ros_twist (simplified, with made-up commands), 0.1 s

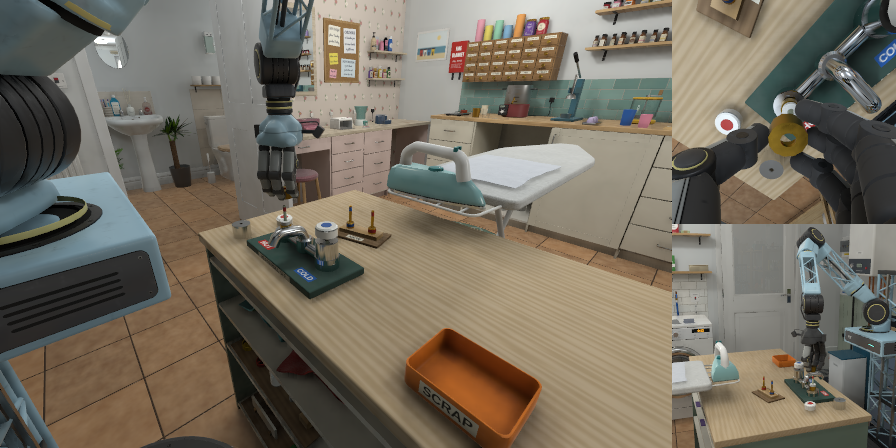R 521 204 158, 1 0 -100, -78 -62 -1, 34, tips 0 -26 176, 30 19 176, 0 31 179, -30 18 176. Camera 129 -455 386, 59 70 -40, 76 -65 -1

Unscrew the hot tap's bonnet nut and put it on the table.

twist: {linear: {x: 0.128, y: 0.029, z: -0.020}, angular: {x: 0.01, y: 0.00, z: -1.84}}
gripper: {position: 0.019}
thumb: {thumb_x: 0.000, thumb_y: 0.000, thumb_z: 0.000}
index: {index_x: 0.000, index_y: 0.000, index_z: 0.000}
middle: {middle_x: 0.000, middle_y: 0.000, middle_z: 0.000}
ring: {ring_x: 0.000, ring_y: 0.000, ring_z: 0.000}
